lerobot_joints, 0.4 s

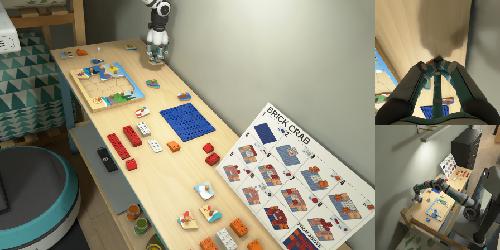R joints 3 63 65 2 51 58, 749 -13 71, 0 0 -100, 46 -89 0, 9, tips 0 -9 147, 11 -3 147, 9 11 147, -8 11 147, -10 -4 147. Torso joints 715. Base. Camera 71 -1067 792, 51 55 -67, 81 -56 16
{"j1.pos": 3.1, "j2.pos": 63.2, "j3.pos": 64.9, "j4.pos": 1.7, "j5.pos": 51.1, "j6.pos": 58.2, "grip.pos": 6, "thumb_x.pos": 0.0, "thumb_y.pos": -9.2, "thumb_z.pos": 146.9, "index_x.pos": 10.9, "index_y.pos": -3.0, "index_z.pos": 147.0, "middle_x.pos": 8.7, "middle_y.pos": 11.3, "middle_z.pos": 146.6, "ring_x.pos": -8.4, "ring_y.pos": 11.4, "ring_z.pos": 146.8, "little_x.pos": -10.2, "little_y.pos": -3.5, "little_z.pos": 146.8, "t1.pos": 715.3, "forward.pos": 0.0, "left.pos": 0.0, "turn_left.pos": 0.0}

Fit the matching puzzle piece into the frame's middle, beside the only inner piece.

{"j1.pos": 6.3, "j2.pos": 48.4, "j3.pos": 89.6, "j4.pos": 2.1, "j5.pos": 41.8, "j6.pos": 19.8, "grip.pos": 0, "thumb_x.pos": 0.0, "thumb_y.pos": 1.8, "thumb_z.pos": 140.9, "index_x.pos": -4.1, "index_y.pos": 1.0, "index_z.pos": 138.0, "middle_x.pos": -0.3, "middle_y.pos": -0.7, "middle_z.pos": 138.7, "ring_x.pos": 0.7, "ring_y.pos": -0.5, "ring_z.pos": 138.8, "little_x.pos": 2.8, "little_y.pos": 2.6, "little_z.pos": 138.8, "t1.pos": 715.2, "forward.pos": 0.0, "left.pos": -0.2, "turn_left.pos": 0.0}
